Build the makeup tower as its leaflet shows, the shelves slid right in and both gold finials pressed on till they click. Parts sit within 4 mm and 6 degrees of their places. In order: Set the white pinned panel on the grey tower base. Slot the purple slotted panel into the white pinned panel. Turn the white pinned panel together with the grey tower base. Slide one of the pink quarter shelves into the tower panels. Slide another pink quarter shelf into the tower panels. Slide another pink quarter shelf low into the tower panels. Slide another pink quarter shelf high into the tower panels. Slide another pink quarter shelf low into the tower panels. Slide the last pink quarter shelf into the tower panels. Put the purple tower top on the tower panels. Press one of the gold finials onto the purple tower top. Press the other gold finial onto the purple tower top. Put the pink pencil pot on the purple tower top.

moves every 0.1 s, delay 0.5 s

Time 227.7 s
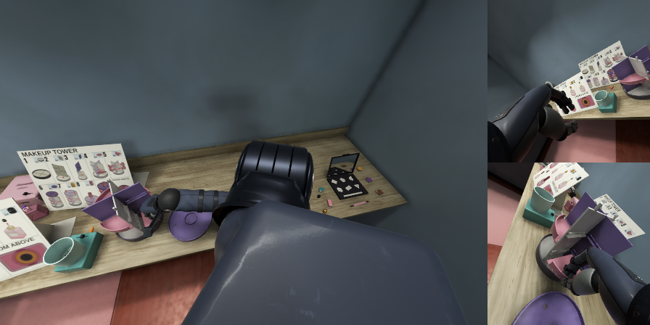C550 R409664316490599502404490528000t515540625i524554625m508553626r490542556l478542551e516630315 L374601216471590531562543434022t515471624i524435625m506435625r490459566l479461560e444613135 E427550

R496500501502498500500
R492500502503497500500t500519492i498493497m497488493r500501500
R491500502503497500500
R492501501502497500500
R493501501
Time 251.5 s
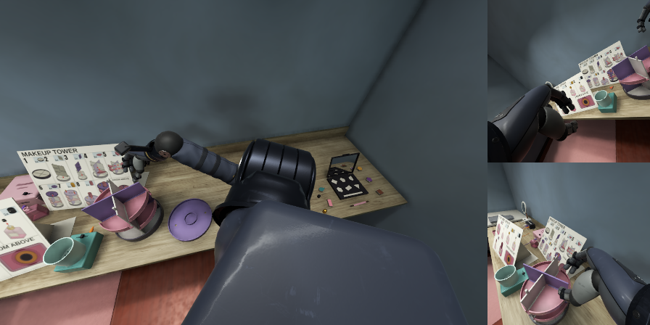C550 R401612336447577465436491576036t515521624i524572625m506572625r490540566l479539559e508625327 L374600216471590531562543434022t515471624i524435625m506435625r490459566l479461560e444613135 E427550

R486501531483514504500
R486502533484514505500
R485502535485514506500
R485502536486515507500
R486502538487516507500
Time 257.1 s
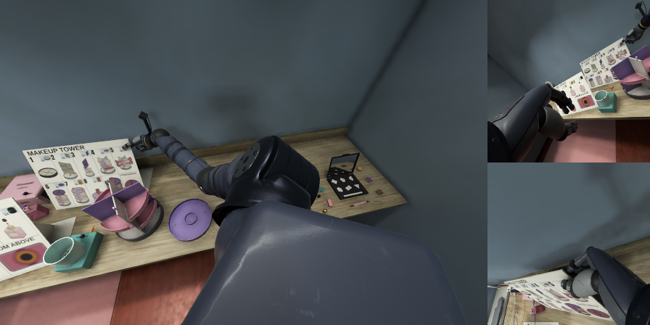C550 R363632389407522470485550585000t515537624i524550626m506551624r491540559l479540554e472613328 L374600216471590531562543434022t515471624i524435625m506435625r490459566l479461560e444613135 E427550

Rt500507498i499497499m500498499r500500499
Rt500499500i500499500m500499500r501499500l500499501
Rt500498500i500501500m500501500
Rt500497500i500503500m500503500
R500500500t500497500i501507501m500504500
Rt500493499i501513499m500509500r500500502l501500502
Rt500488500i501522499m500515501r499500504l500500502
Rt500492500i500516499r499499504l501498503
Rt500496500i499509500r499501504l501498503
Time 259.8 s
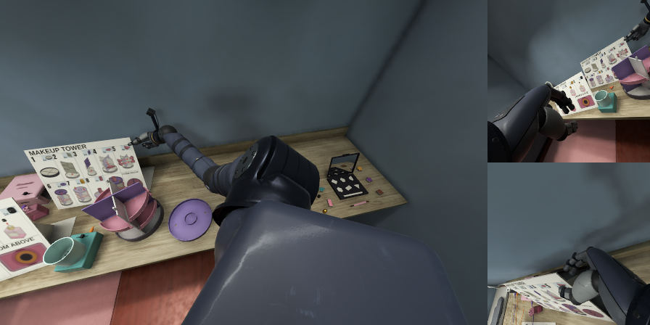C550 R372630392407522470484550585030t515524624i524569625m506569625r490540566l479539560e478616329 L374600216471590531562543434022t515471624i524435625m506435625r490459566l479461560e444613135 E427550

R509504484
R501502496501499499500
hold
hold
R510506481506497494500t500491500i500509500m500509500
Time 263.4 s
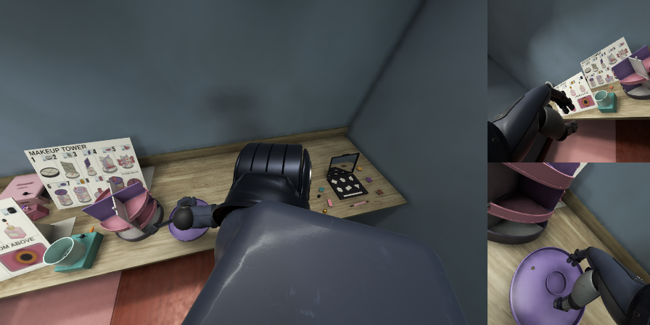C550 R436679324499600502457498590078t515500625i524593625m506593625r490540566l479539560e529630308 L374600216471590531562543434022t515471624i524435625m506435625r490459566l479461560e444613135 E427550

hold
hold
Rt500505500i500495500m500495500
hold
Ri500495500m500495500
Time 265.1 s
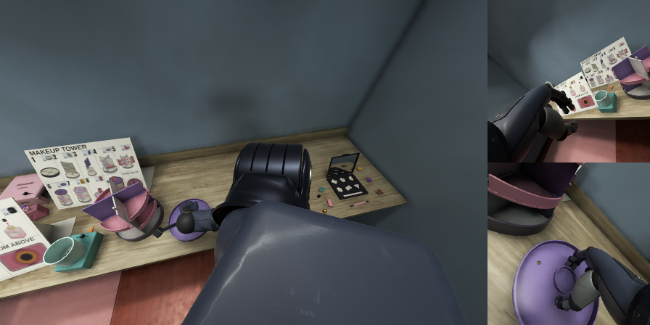C550 R436686324499600501457498590062t515505624i524582625m506582625r490540566l479539560e528631307 L374600216471590531562543434022t515471624i524435625m506435625r490459566l479461560e444613135 E427550

hold
Rt501505500i500498500m500498500
Rt501514499i499494499m500494499r500500498l500500498
Rt502522498i499490499m500490498r500500497l501500497
Rt502523498i499489499m500490498
Rt501521497i499487499m500487498r500500497l501501497e499497511
Rt501521497i499487499r500500497e496492527
Rl500500498e493489536
Rr500500497l500500498e490487538
Rl500500498e488486536
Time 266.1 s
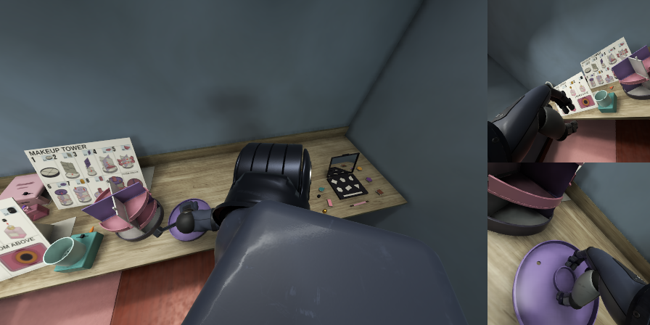C550 R436686324499600501457499590053t515513624i523580625m506581625r490540563l479539557e528631307 L374600216471590531562543434022t515471624i524435625m506435625r490459566l479461560e444613135 E427550

Re486485534
Rr500501498l500501498e484484531
Re482483529
Re481483526
Rr499501499l500501499e481484523
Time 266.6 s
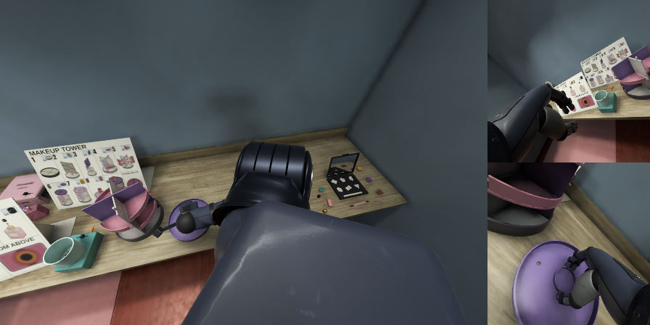C550 R436686324499600501457498590052t515513624i524579626m506580625r490540559l479540554e524625325 L374600216471590531562543434022t515471624i524435625m506435625r490459566l479461560e443613135 E427550

Re480484521
Re479484519
Rr500501499e479484516
Re479484514
Re478484512
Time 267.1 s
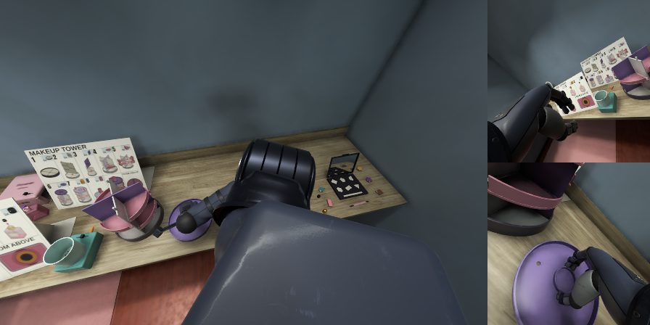C550 R436686324499600501457498590052t515513624i524579626m506580625r490541557l478541552e514615340 L374600216471590531562543434022t515471624i524435625m506435625r490459566l479461560e444613135 E427550

Re478484511
Re478485509
Re478485508
R502496500e484486507
R502485500e494488507
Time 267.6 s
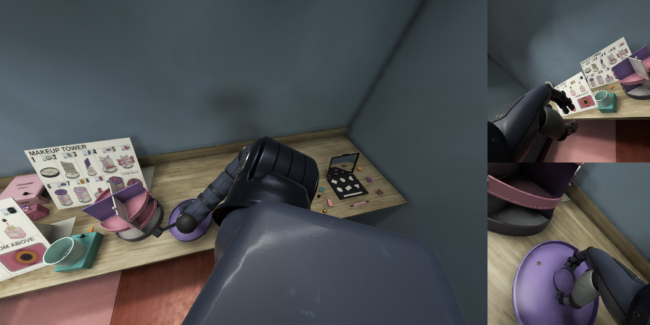C550 R436686324499600501457498590052t515513624i524579626m506580625r490542556l478542551e503606349 L374600216471590531562543434022t515471624i524435625m506435625r490459566l479461560e443613135 E427550

R500473500e500488508
R500466500e502486509
R500460500e503484510
R500454500e503481511
R499449500
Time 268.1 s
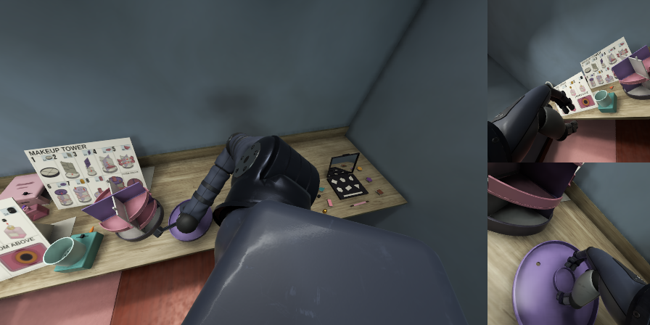C550 R436683324499600501457498590052t515513624i524579626m506580625r490542556l478542551e495598354 L374601216471590531562543434022t515471624i524435625m506435625r490459566l479461560e444613135 E427550

R499447500
R500446500
R500446500
R500446500e497479508
R499446500e495479507
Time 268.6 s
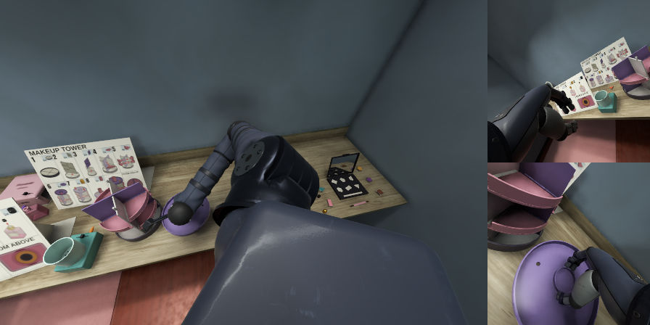C550 R436660324499600502457498590052t515513624i524579626m506580625r490542556l478542551e496589360 L374600216471590531562543434022t515471624i524435625m506435625r490459566l479461560e444613135 E427550

R496447500500499499500e494481506
R493448500500496499500e493480505
R484455501500490500500
R473466502500484500500
R466480502500480500500
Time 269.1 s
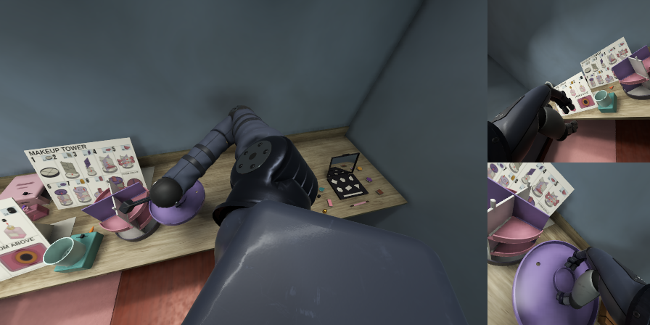C550 R436627324499600502457498590052t515512624i524579626m506580625r490542556l478542551e496578364 L374600216471590531562543434022t515471624i524435625m506435625r490459566l479461560e444613135 E427550

R464492502500478500500
R465498502500478501500t502522496r500501499
R466500501499478501500
R468500500499478501500
R469500500500478501500
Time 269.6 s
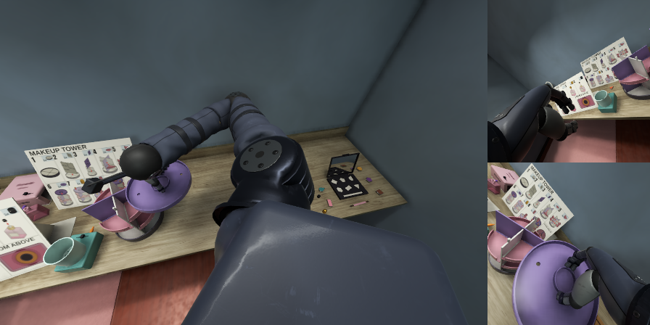C550 R425610325499600502438498578052t515512624i524579626m506580625r490542556l478542551e493569366 L374601216471590531562543434022t515471624i524435625m506435625r490459566l479461560e444613135 E427550

R470501499500478501500
R472501499500478501500
R474500498500478501500
R476500498499478501500
R477500498499478501500
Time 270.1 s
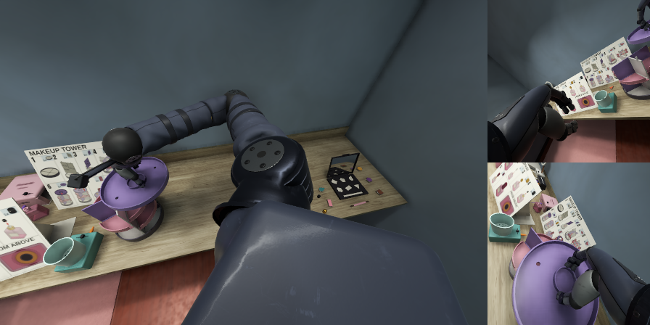C550 R407609325499600501411499546052t515513624i524579626m506580625r490543556l478542551e491569366 L374601216471590531562543434022t515471624i524435625m506435625r490459566l479461560e444613135 E427550

R479500498500478501500
R481500498500478501500
R482500499500478500500
R484499499500478500500
R486499500500478501500
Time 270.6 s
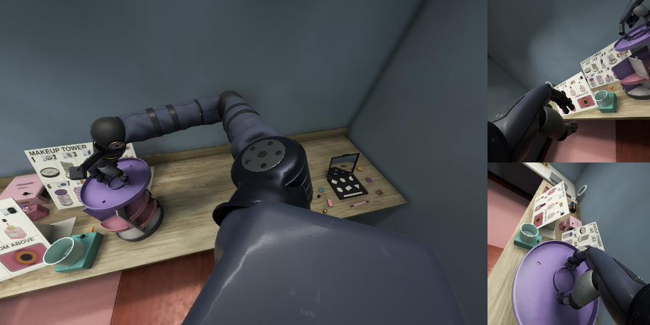C550 R393609324498600500400499506052t515513624i524579626m506580625r490543556l478542551e487569364 L374601216471590531562543434022t515471624i524435625m506435625r490459566l479461560e444613135 E427550

R487501500500479501500
R488504499500479500500
R490512500500482500500
R492522500500487501500
R496527500500493500500
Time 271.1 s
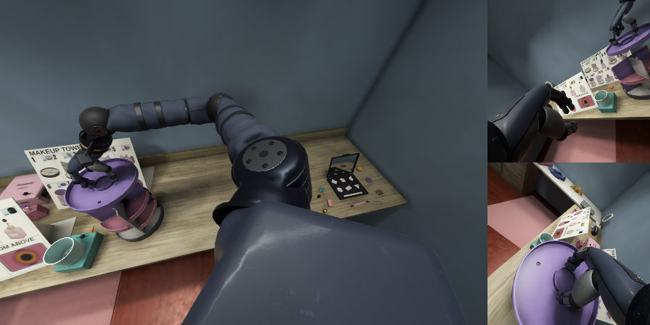C550 R383609324498600499407498465052t515513624i524579626m506580625r490543556l478542551e480570362 L374601216471590531562543434022t515471624i524435625m506435625r490459566l479461560e444613135 E427550

R499524500500497500500
R501515500
R501506500
hold
hold
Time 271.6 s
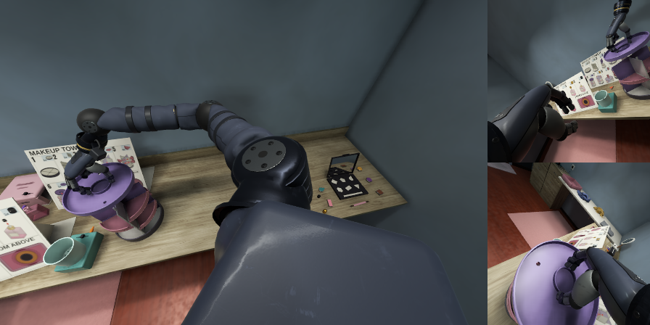C550 R378618323499600498420498440052t515513624i524579626m506580625r490543556l478542551e474574358 L374601216471590531562543434022t515471624i524435625m506435625r490459566l479461560e444613135 E427550

hold
hold
R501501500
R501503499
R501505499501501500500e501498501
R501505499
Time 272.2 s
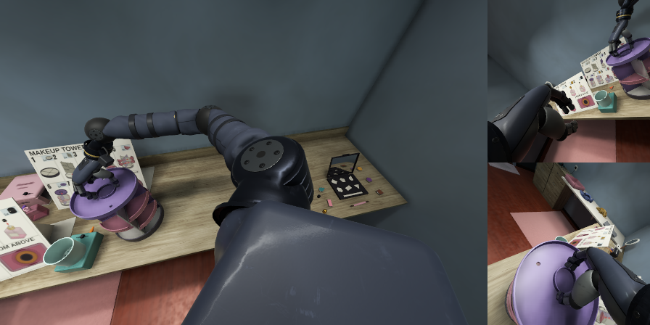C550 R378622323499600498421498439052t515513624i524579626m506580625r490543556l478542551e474576357 L374601216471590531562543434022t515471624i524435625m506435625r490459566l479461560e444613135 E427550

R501504500
R501505500
R500505501
R500505500
R500505499
R500504499
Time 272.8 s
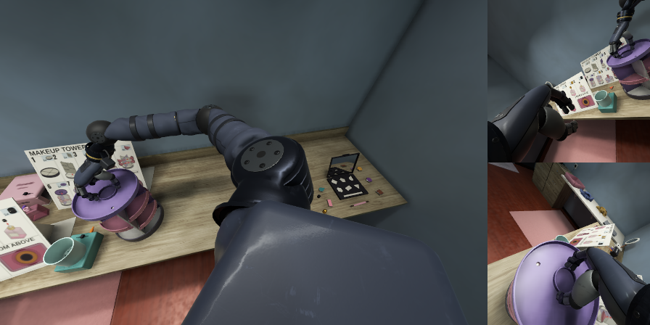C550 R378625323499600499420498440052t515513624i524579626m506580625r490543556l478542551e474576357 L374601216471590531562543434022t515471624i524435625m506435625r490459566l479461560e444614135 E427550

R500502500
hold
hold
R500502500t501520498i499490499m500490498
Rt501509499i500495499m500495499
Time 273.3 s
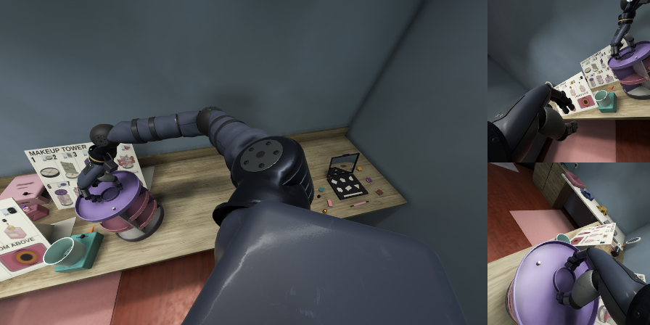C550 R378628323499600499420498440052t515513624i524579626m506580625r490543556l478542551e474578357 L374601216471590531562543434022t515471624i524435625m506435625r490459566l479461560e444613135 E427550

Rt500499500i500501500m500501500
Rt500498500i500502500m500502500
Rt500497500i500503500m500503500
Rt500497500i500504500m500504500
Rt500491500i500509500m500509500r500499502l500499501
Rt500491500r500498506l501498505
Rt500491500r500499504l500499504
R501501500t500495500r500498504l501498504
Rm500502500r500499505l501498503
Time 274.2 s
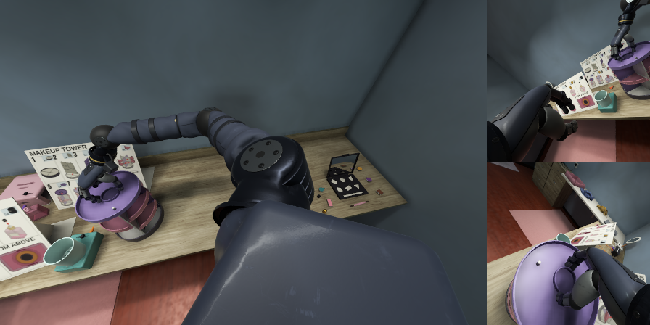C550 R378628323499600499420499440057t515510624i524581625m506582625r490543556l478542551e474578357 L374601216471590531562543434022t515471624i524435625m506435625r490459566l479461560e444614135 E427550

Rt500501500
Rt500503500i500499500m500499500r500500504l500500503
Rt500510501i500496500m500496500r500501500l500501501
Rt501516501i499493500m500493500r500500497l500501499
Rt501515500l501500497
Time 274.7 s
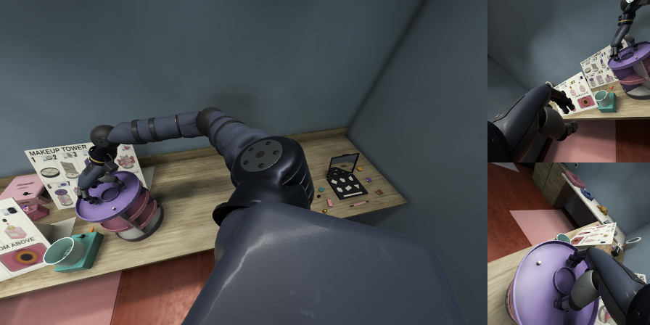C550 R378628323499600499420498440075t515500624i524590626m506590625r490540561l479539556e474578357 L374601216471590531562543434022t515471624i524435625m506435625r490459566l479461560e444614135 E427550

Rt500498500i500504500m500504500r500500502l500500501
R499496500t500492499r500500502
R499487500t499489499i501506500l500500502
R500478500t500495500i500502500r500500501l500500501
R500475500t500499500
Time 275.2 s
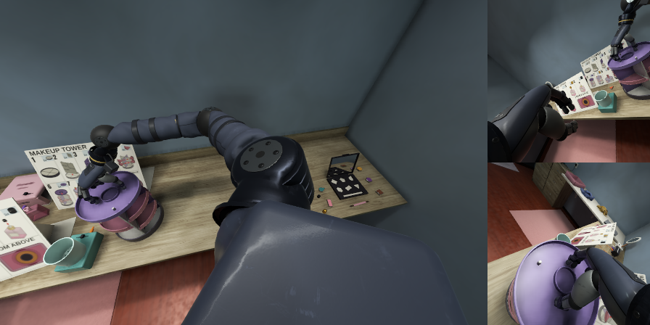C550 R378628323499600499420499440062t515508625i523585626m506585625r490540563l479539558e474578357 L374601216471590531562543434022t515471624i524435625m506435625r490459566l479461560e444614135 E427550

R501474500t500501500
R500473500t500502500
R499477500t500501500
R500484500
R500491500
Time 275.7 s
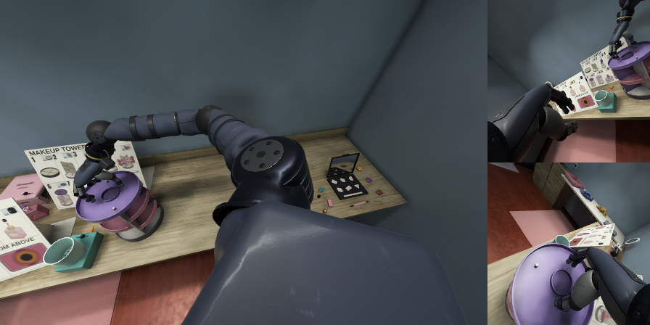C550 R378621323499600499420498440074t515501624i524590626m506591625r490540565l479539559e474575358 L374601216471590531562543434022t515471624i524435625m506435625r490459566l479461560e444614135 E427550

hold
R500499500
hold
hold
hold
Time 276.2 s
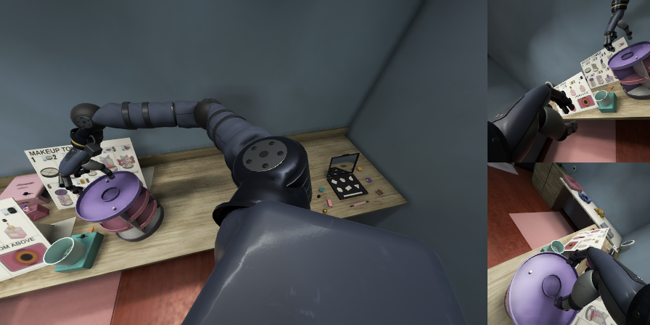C550 R378610323499600499420498440072t515503624i524590626m506591625r490540566l479539559e473571359 L374601216471590531562543434022t515471624i524435625m506435625r490459566l479461560e444614135 E427550

Re498509497
Re498518494
Re497523491
Re496524489
Re496524488
R500500499e495523487
Re494522485
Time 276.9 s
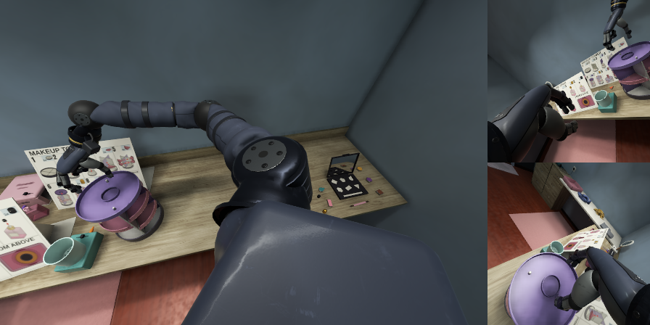C550 R378609323499600499420498440072t515503624i524590626m506591625r490540566l479539559e473575357 L374601216471590531562543434022t515471624i524435625m506435625r490459566l479461560e444613135 E427550

Re493522483
Re492522481
Re491521480
hold
R500500500e497504495
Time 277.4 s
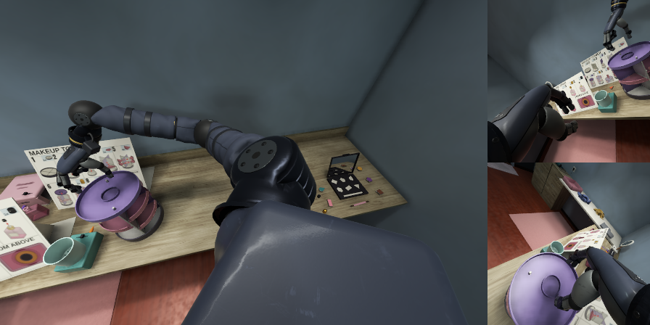C550 R378609323498600499420498440072t515503624i524590626m506591625r490540566l479539559e470588350 L374600216471590531562543434022t515471624i524435625m506435625r490459566l479461560e444613135 E427550

Re499502497
hold
hold
R505502507500505502500t500504500i500498500m500497500
R510504516501510504500t500512500i500489500m500488500
